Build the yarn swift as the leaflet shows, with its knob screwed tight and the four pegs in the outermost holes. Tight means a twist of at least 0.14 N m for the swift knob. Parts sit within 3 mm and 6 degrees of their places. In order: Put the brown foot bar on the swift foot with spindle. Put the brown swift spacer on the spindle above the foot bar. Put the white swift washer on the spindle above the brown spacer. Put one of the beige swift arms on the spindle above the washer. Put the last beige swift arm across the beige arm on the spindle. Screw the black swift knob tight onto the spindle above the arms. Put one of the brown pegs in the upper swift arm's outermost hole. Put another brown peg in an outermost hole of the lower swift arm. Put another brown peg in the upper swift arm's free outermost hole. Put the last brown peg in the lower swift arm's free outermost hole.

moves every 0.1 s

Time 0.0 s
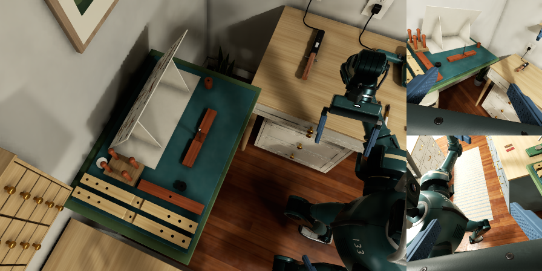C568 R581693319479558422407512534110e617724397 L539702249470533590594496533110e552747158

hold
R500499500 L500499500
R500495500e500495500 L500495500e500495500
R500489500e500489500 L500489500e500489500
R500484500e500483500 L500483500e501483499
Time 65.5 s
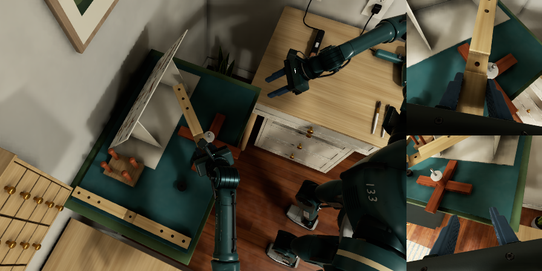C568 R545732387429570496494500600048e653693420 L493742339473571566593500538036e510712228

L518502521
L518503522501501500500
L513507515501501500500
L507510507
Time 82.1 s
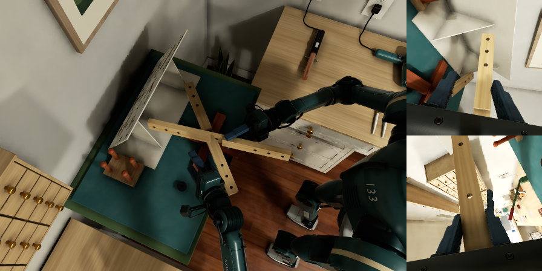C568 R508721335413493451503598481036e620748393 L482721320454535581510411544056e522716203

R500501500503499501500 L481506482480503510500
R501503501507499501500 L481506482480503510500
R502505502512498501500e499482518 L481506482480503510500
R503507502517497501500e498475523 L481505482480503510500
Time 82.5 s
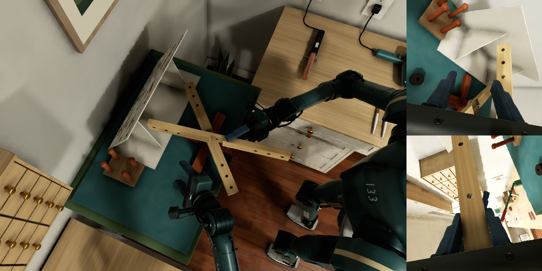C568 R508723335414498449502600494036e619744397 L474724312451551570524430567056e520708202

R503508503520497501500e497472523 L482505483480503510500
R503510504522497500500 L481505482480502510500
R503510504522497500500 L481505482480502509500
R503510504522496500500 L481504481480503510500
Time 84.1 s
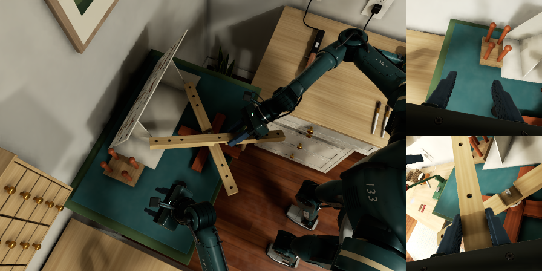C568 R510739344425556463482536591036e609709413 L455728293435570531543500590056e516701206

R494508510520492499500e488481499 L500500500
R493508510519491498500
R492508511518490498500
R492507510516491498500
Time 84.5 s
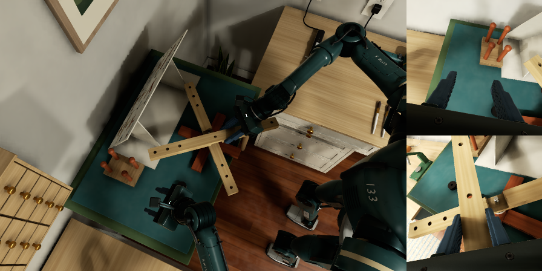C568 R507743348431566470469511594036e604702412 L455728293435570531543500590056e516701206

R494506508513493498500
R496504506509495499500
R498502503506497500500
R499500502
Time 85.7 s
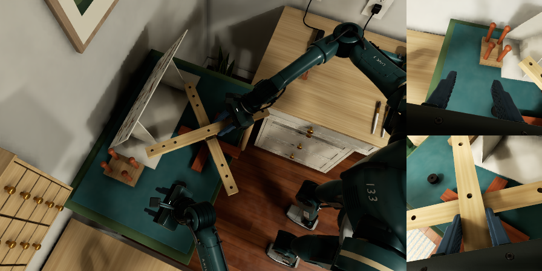C568 R502749357434571474464501593036e602700410 L455728293435570531543500590056e516701206

R500508500
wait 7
R500500500
R500502500
R500505500
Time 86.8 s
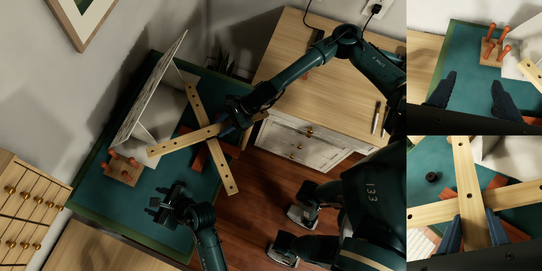C568 R502751357434571474464501593036e601702410 L455728293435570531543500590056e516701206

R500506500500501501500
R500500500500500500500
hold
hold
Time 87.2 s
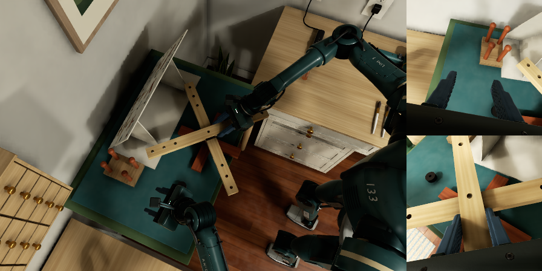C568 R502751357434571474464501593036e601702410 L455728293435570531543500590056e516701206

hold
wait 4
R498500501500501500500
R500501500
R503501498
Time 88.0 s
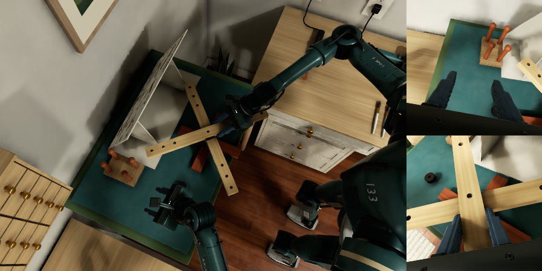C568 R502751357433570475465500594036e601702410 L455728293435570531543500590056e516701206

R503501499
R501501502
R497500502
R497499498
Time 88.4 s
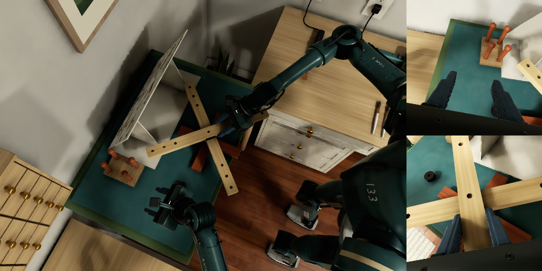C568 R502752357434571475465501594036e602703410 L455728293435570531543500590056e516701206

R500499498
R503499500
R501500502
R497500501
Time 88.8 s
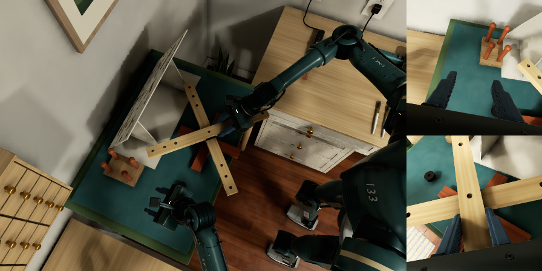C568 R502752357434571475465501594036e602703410 L455728293435570531543500590056e516701206

R497501500
R500500500
R501500499
hold
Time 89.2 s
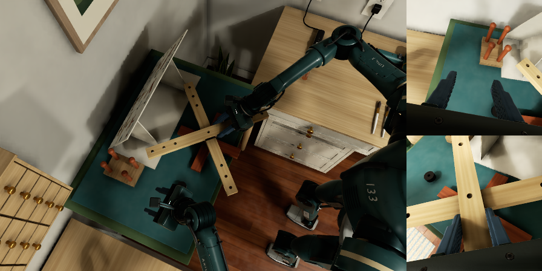C568 R502752357434571475465501594036e601703410 L455728293435570531543500590056e516701206

hold
hold
R500502500
R500504500
R500506500
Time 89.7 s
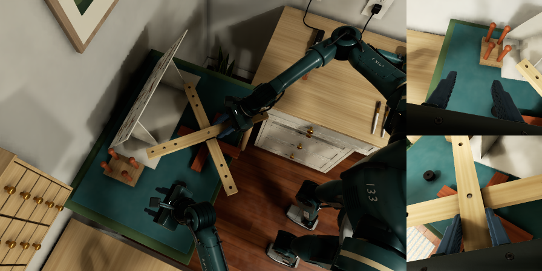C568 R502753357434571475465501594036e601703410 L455728293435570531543500590056e516701206

R500505500
R500505500
R501506500
R500500500500500500500
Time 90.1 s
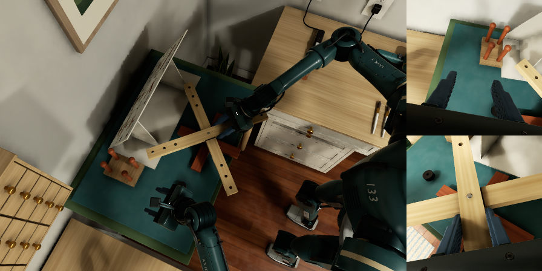C568 R502754357433569475465500594036e602705410 L455728293435570531543500590056e516701206

hold
hold
hold
hold
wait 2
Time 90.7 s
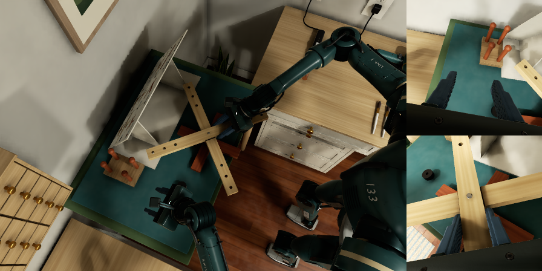C568 R502754357434570475465500594036e601704410 L455728293435570531543500590056e516701206

R499500500
R498500501
R500500500
R502500498
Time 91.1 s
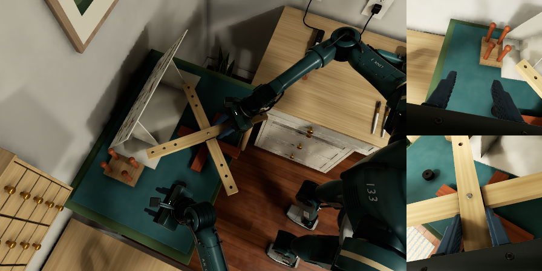C568 R502755357434570475465500594036e601704410 L455728293435570531543500590056e516701206

R502501499
R501501503
R499501502
R498500498
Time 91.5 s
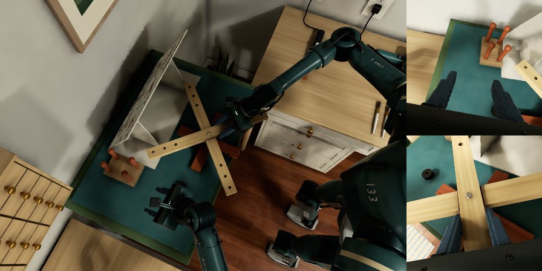C568 R502755357434570475465501594036e602705410 L455728293435570531543500590056e516701206

R500500498
R503500500500499500500
R501501502
R497501501
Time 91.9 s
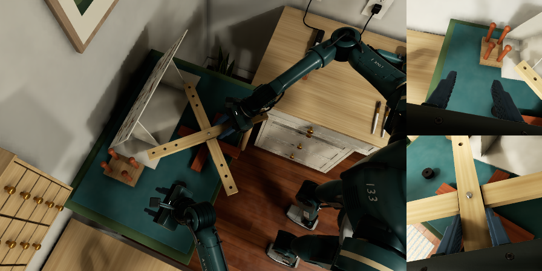C568 R502755357434571474464500593036e602705410 L455728293435570531543500590056e516701206

R497501500
R500500499
R502500499
hold
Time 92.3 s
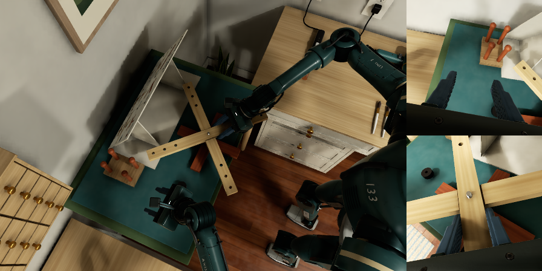C568 R502756357434571475465500593036e601705410 L455728293435570531543500590056e516701206

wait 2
R500501500
R500503500
R500505500500501500500
R500506500
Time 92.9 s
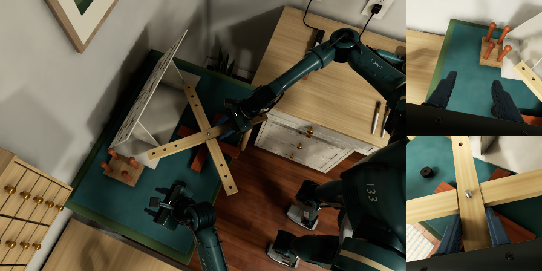C568 R502757357434570475465500594036e601706409 L455728293435570531543500590056e516701206

R501505500
R500500500
hold
R500500500
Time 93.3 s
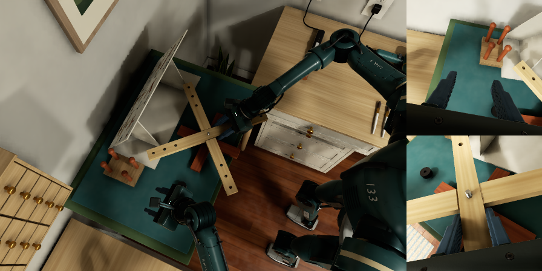C568 R502757357434571475465500594036e601706409 L455728293435570531543500590056e516701206

hold
hold
hold
R500500500500500500515 L501503502504492496491
L503506504508483491500
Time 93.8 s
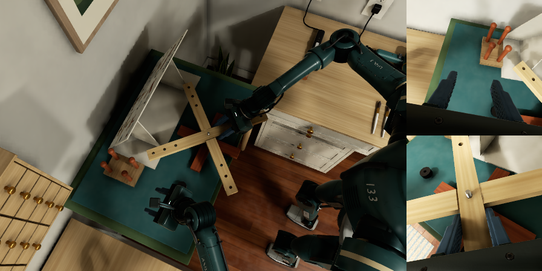C568 R502757357434571475465500594038e601706409 L455728293436570530540497592050e516701207

L505510507513473486500
L507512508516467483500
L508514509518463481500
R501498500 L508515509518462480500
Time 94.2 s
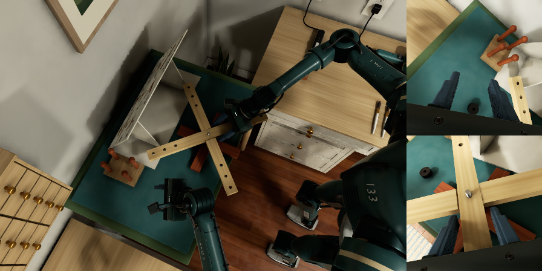C568 R502757357434571475465500594051e601706409 L458733296442579520494472596047e512705216

R504488501 L509515510518461480500
R507476503 L509514510517460482500
R512462508 L509514511516459483500
R516457514500499500500 L509514511514459484500e498509523
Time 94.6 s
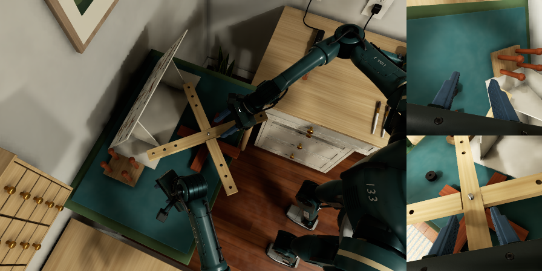C568 R505748358434570475465500594051e605702412 L461739301456589512436459565047e510710226

R519463528500498501500 L509514510513458485500e498507523
R522475540500498501500 L509513510511457487500
R523482549499498501500 L509514511509455487500
R523486551499497501500 L509513511507455488500
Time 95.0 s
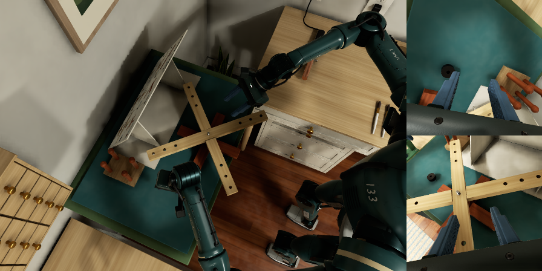C568 R513735374433569473463500593051e619696418 L464745305470595505405470506047e510714236

R522488551e535496506 L509513510505455488500
R522487552500498501500e533497504 L510514510504455488500
R522487551500497501500e528499502 L510514510504455489500
R523488551500497501500e527501501 L510517510504456489500
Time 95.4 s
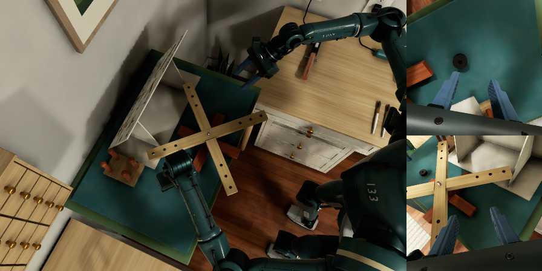C568 R522730396433568470460500592051e633695420 L468751310487599499418489444047e511717247

R521489546500498501500e521500500 L508521509503462490500
R518490541500498501500e516499500 L507525507502471492500
R513492532 L504524504501483496500
R509495522500499501500 L501521501
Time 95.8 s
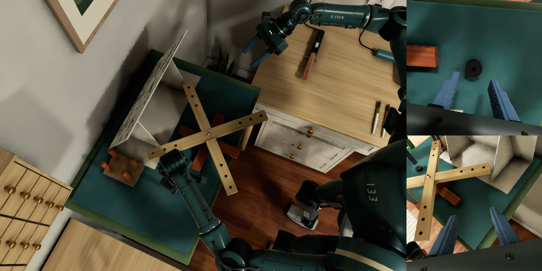C568 R529726414433567468457500590051e640695421 L471760313500600500448500415047e513722253

R504496510 L499510500
L500504500
R500500500
hold
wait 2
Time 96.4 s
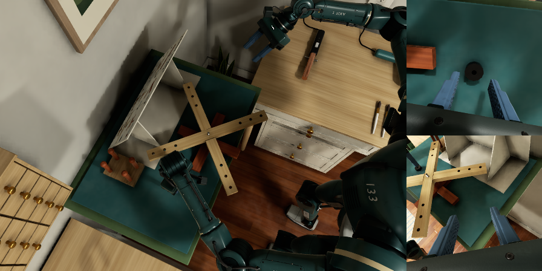C568 R530725416433567468457499590051e641695421 L471763313500600500448500414047e513723253

R500501500
hold
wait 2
L502507500
L503513499
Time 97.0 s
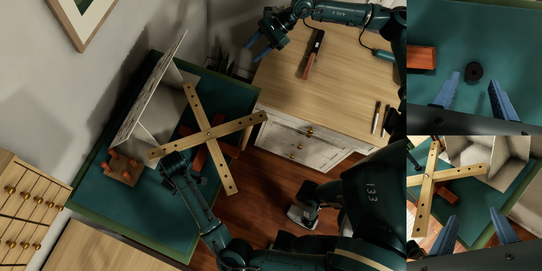C568 R530725416433567468457499590051e641695421 L471764313500600500448500414047e513723253

L503516499
L501515500
L501514500
L501512500
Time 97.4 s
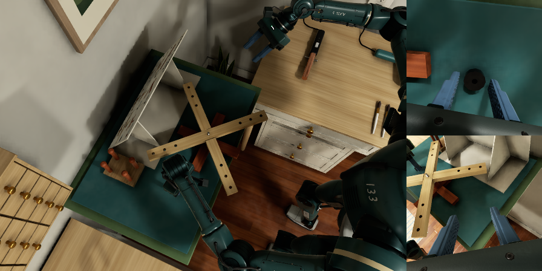C568 R530725416433567468457499590051e641695421 L471770313500600500448500414047e515726252

L501507500
hold
L500500500
L500500500500500499460
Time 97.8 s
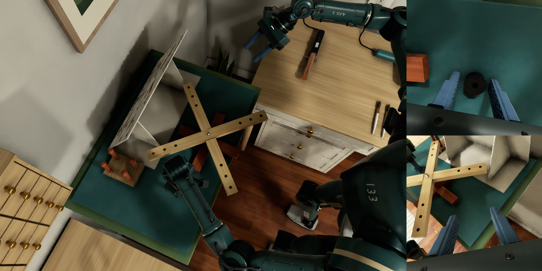C568 R530725416433567468457499590051e641695421 L472772313500600500448500414047e515727252

L499500500500500499460
L500500500501500500460
L500500500501500500465
L500500500500500500500
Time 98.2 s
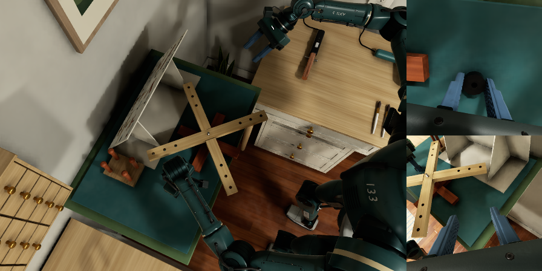C568 R530725416433567468457499590051e641695421 L472772313501600501448501414033e515727252

hold
hold
hold
L500490500
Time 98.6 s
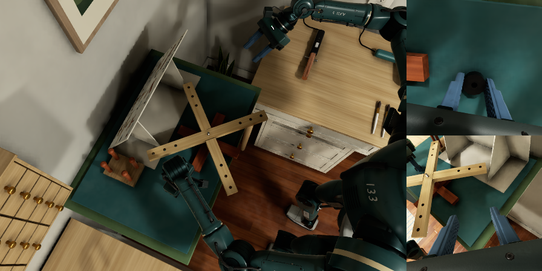C568 R530725416433567468457499590051e641695421 L472772313500600500448500414033e515727252

L501478501500499500500
L504466507500495500500
L508462515500489500500
L514462525500481501500e497483521
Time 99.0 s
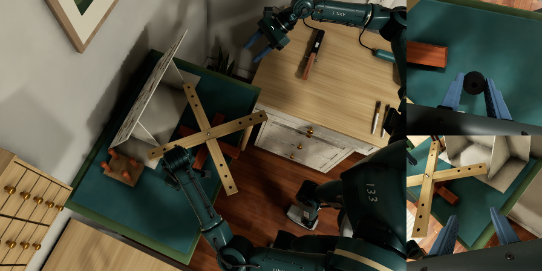C568 R530725416433567468457499590051e641695421 L474758317500600501458501409033e514723255

L518467532499474501500e497477524
L522471537500471501500e498475526
L522475539500469501500e501474527
L524481540500468501500e506480532
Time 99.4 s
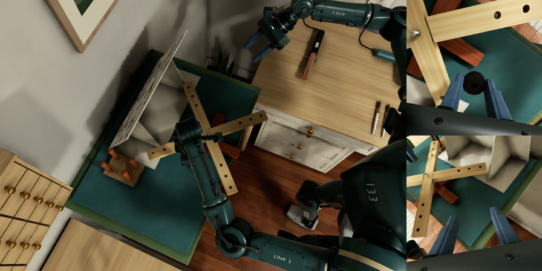C568 R530725416433567468457499590051e641695421 L482746333500600500500500400033e513713266

L524486541500467500500e512486535
L523492538501469500500
L519496532501474501500
R500500500 L514498524500481501500
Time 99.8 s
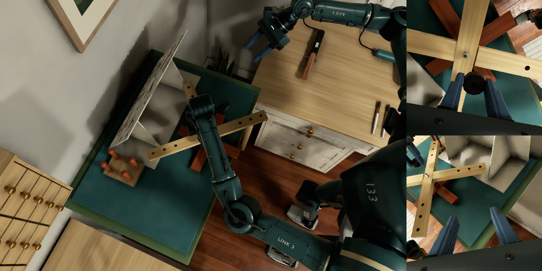C568 R530725416433567468457499590051e641695421 L491743348500600500540500408033e517708280

L509499516500487501500
L505499509500493500500
hold
hold
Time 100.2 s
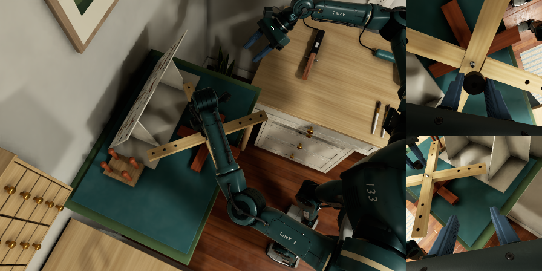C568 R530725416433567468457499590051e641695421 L492743351500600500548500412033e520707285

hold
hold
L504503505500500501500
L508506509
L508510509
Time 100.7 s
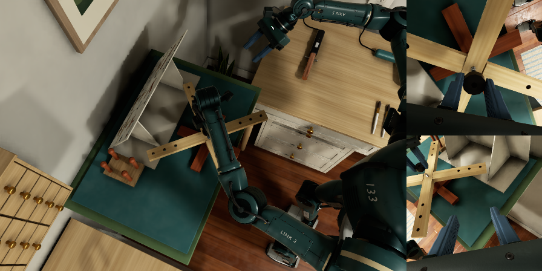C568 R530725416433567468457499590051e641695421 L494744354499600500548500412033e521708286

L504511505
L501508501
hold
L500500500
hold
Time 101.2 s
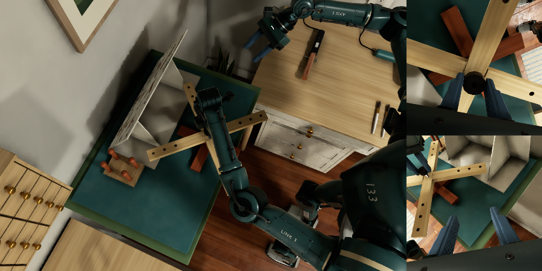C568 R530725416433567468457499590051e641695421 L495747355499600500548500412033e522709286

hold
L500502500
L500504501
L500506501
L500506501
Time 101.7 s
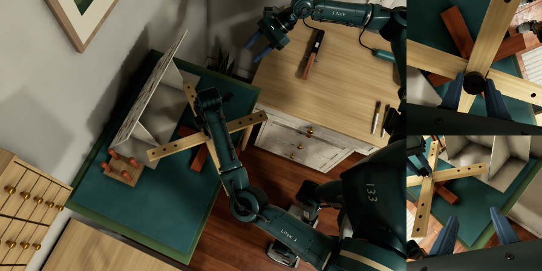C568 R530725416433567468457499590051e641695421 L495748355499600500548500412033e522710287

L500506500501500500500
L500505500
hold
L500500500
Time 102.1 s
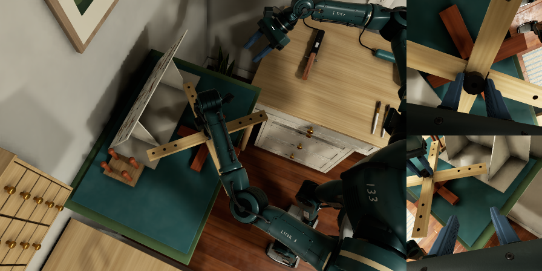C568 R530725416433567468457499590051e641695421 L495750355499600500548501412033e522710286

hold
hold
hold
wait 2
L500501500500523499500
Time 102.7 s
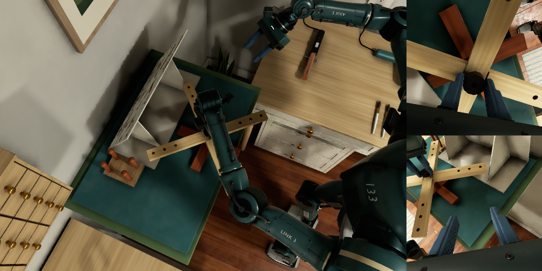C568 R530725416433567468457499590051e641695421 L495750355499600500546501411033e522711286

L500502500500545499500
L500502500500555499500
L500502500500557498500
L500502500500557498500
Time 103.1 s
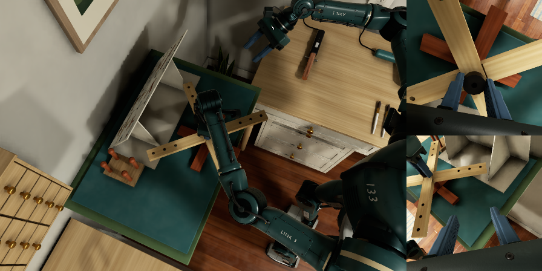C568 R530725416433567468457499590051e641695421 L495750355500600501468501405033e521709285

L500502499500557498500
L500502499500556499500
L500502499499557499500e497493498
L500502499499556498500
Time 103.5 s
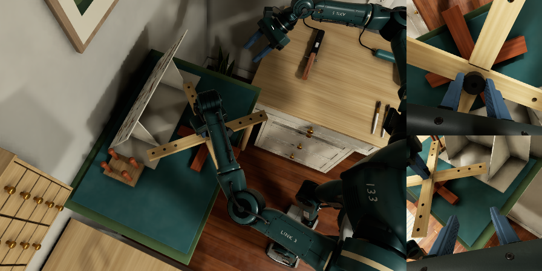C568 R530725416433567468457499590051e641695421 L495750355500600501409500458033e520707285

L499502499499557498500
L499502499499556498500
L499502499500557499500
L499502499500556499500
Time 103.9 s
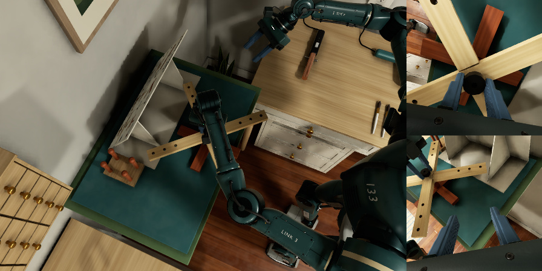C568 R530725416433567468457499590051e641695421 L495750355500600501407500538032e520706284

L499502499499556498500
L499502499499557498500
L499502499499557499500
L500502499499557499500e499495501
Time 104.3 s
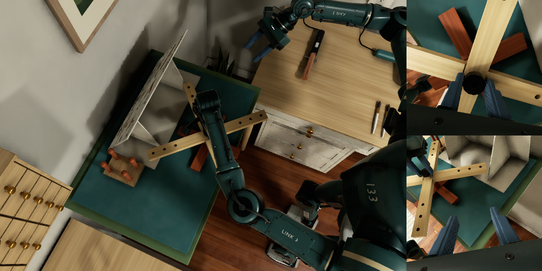C568 R530725416433567468457499590051e641695421 L495750355500600501464499593032e519704284

L499502499499556499500
L499502500498557499500
L499502500498556499500
L500502500499556499500
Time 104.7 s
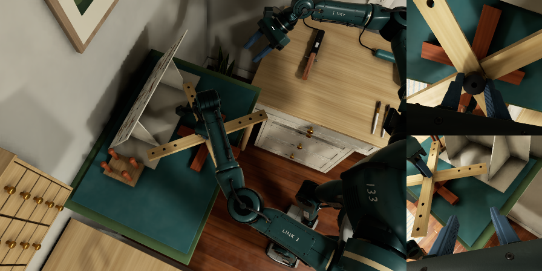C568 R530725416433567468457499590051e641695421 L494750355500600501544499590032e519703284

L500502500499553499500
L500502500498533500500
L500502500498513501500
hold
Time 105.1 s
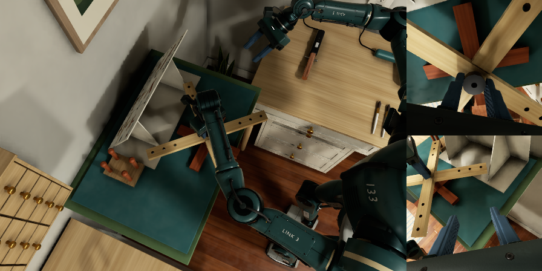C568 R530725416433567468457499590051e641695421 L495750355500600500575500566032e519702284

hold
L500500500500500500500
hold
hold
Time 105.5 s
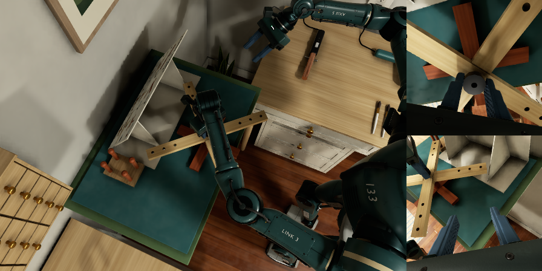C568 R530725416433567468457499590051e641695421 L495750355500600501576500565032e519703284

hold
L500500500500500500515
L500500500500500500511
hold
hold
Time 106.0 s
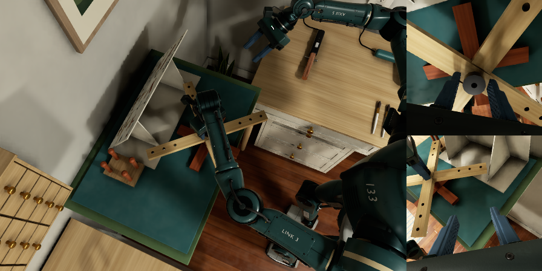C568 R530725416433567468457499590051e641695421 L495750355500600501576499565043e519703284

L500500500499498500500
L500500500499481501500
L500500500499459501500
L501500500500446501500
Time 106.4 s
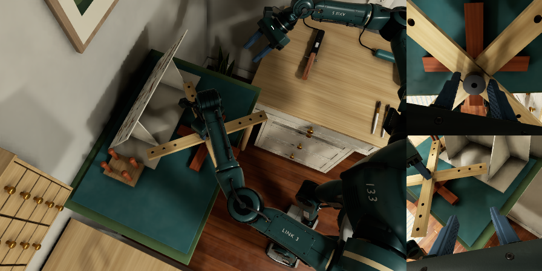C568 R530725416433567468457499590051e641695421 L495750355500600499555500584043e519703285

L501499500500443501500
L500499499500443501500
L500499500500442501500e500500499
L500499500500442502500
